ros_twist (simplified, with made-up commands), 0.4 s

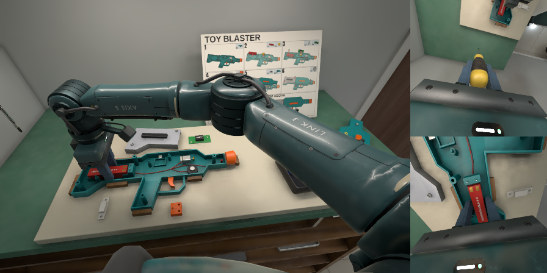R 484 103 49, 0 0 -100, -98 20 0, 31. L 586 277 300, 1 0 -100, -98 21 -1, 29. Base. Head -19 43. Camera 108 -27 459, 69 -24 -68, -33 -95 0

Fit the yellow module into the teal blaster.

right_twist: {linear: {x: 0.002, y: -0.001, z: 0.059}, angular: {x: 0.00, y: 0.00, z: 0.00}}
right_gripper: {position: 0.031}
left_twist: {linear: {x: 0.000, y: 0.000, z: 0.000}, angular: {x: 0.00, y: 0.00, z: 0.00}}
left_gripper: {position: 0.000}
cmd_vel: {linear: {x: 0.000, y: 0.000}, angular: {z: 0.000}}
head: {pan: 0.00, tilt: 0.00}
